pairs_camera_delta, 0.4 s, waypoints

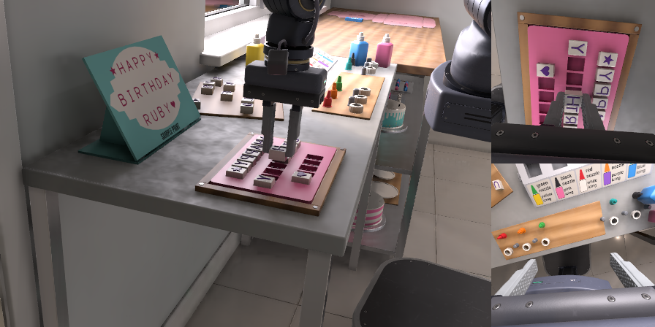R 323 -453 1259, -6 92 39, 48 -32 82, 110. L 51 -27 783, -6 92 39, -95 -18 27, 25. Camera 322, 6 -92 -39

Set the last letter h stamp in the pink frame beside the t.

R: position x=+0 y=+0 z=+0 | L: position x=-1 y=+14 z=+7 grip=-9
